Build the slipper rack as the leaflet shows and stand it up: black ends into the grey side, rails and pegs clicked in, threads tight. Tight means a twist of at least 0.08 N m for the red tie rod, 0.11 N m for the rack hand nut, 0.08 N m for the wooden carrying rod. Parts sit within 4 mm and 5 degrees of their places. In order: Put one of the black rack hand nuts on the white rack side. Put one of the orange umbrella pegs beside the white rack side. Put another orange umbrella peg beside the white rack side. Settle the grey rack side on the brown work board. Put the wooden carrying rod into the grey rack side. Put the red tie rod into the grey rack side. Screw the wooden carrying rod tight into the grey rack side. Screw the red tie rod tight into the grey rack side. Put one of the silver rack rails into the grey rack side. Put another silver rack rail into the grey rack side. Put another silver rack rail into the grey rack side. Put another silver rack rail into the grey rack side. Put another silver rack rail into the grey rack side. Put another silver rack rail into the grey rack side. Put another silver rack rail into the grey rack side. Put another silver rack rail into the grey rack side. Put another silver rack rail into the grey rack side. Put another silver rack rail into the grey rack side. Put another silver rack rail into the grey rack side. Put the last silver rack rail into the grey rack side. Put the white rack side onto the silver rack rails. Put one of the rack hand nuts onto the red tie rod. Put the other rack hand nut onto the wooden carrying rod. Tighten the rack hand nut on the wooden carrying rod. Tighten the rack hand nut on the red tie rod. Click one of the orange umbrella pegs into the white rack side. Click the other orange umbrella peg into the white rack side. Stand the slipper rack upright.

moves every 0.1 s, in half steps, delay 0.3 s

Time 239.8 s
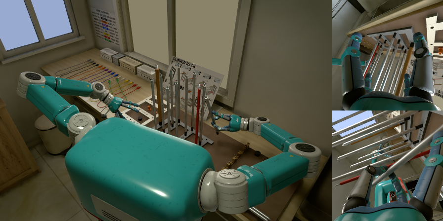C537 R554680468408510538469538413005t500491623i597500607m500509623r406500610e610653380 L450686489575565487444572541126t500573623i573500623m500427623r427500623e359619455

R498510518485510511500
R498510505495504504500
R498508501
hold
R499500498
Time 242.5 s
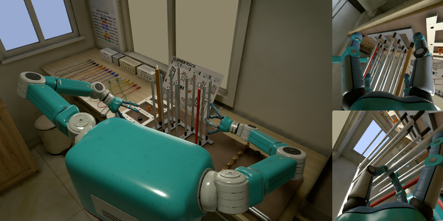C537 R550688482417500556444500417005t500491623i597500607m500509623r406500610e605663385 L450686489575565487444572541126t500573623i573500623m500427623r427500623e359619455

R499520498
R499522498
R497522499
R497520499t500520486i496500503m500470477r504500504
R497514499t500507496i499500501m500488494r502500502
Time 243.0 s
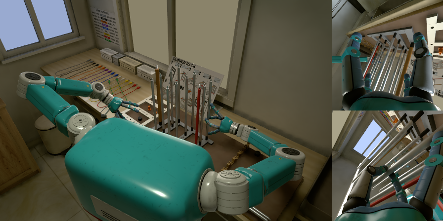C537 R550689482417500556444501417005t500491623i597500607m500509623r406500610e604664386 L450686489575565487444572541126t500573623i573500623m500427623r427500623e359619455

R497508499t500499500i501500500m500501500r500500501
R497502499t500498500m500502500
R499496498t500497500m500503500r501500501
R509494490t500496499i499500501m500504499
R520494478504498499500t500494499i498500502m500506499
R527496461510490492500t500495500r499500499
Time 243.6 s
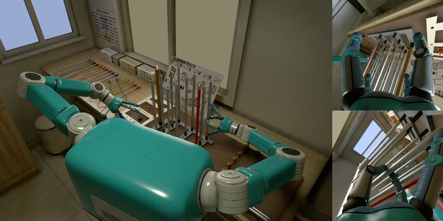C537 R550689482417500556444500417009t500489623i598500606m500512624r404500609e605664385 L450686489575565487444572541126t500573623i573500623m500427623r427500623e359619455

R527498449518480485500t500497500m500503500
R517498439528470476500
R508500432534462469500
R501502430538458468500e508472499
R498506431539456466500e506472500
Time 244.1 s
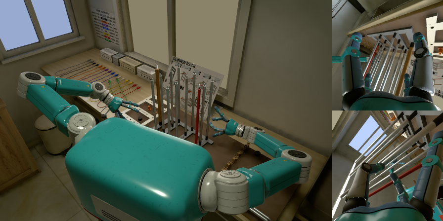C537 R555688474413501550451510414021t500483623i597500608m500517623r405500610e608662381 L450686489575565487444572541126t500573623i573500623m500427623r427500623e359619455

R494506434539454466500e504476501
R495510436537454466500e504474501
R494512439537452466500r498500498
R492512439536452469500t500497500m500503500
R493512441536452469500
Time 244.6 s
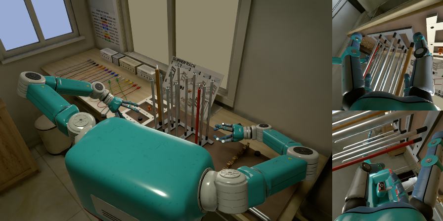C537 R556691455403518516495550414021t500483623i597500608m500517623r405500610e610655379 L450686489575565487444572541126t500573623i573500623m500427623r427500623e359619455

R494514445535454467500m500503500
R493514448533452468500
R493514448533452468500
R493514448533452468500
R493514448534452469500e504460492
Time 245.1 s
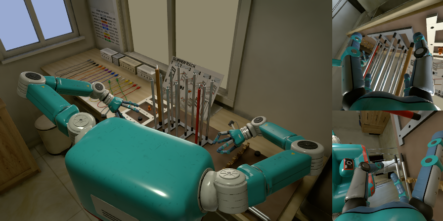C537 R554696438413548485547569445026t500480623i597500608m500520623r405500610e612648378 L450686489575565487444572541126t500573623i573500623m500427623r427500623e359619455

R493516449534452469500
R491518450534452469500
R491520450533452468500
R491518450533450468500
R493518449534452469500
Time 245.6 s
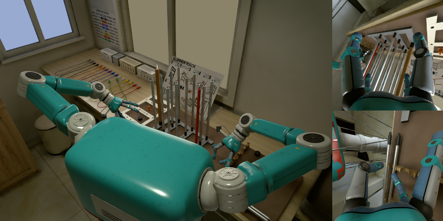C537 R553702423443577472581559497027t500480623i597500608m500520623r405500610e613638376 L450686489575565487444572541126t500573623i573500623m500427623r427500623e360618456

R495520449533452472500
R495520453530456475500
R495518461526464478500
R495510474518476485500e496492506
R497504484509486490500e496494508
